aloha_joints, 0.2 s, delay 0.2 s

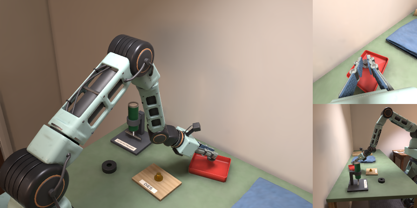R joints -2 54 2 107 -137 41 -17, 688 -85 884, 72 -40 -57, -48 -88 0, 16. Torso joints 407. Base. Camera -191 -488 1668, 68 52 -52, 63 -78 3
[-0.033, 0.948, 0.030, 1.867, -2.394, 0.717, -0.296, 0.12, 0.407, 0.000, 0.000, 0.000]

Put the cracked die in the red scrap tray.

[-0.029, 1.007, 0.037, 1.849, -2.423, 0.752, -0.262, 0.00, 0.407, 0.000, 0.000, 0.000]
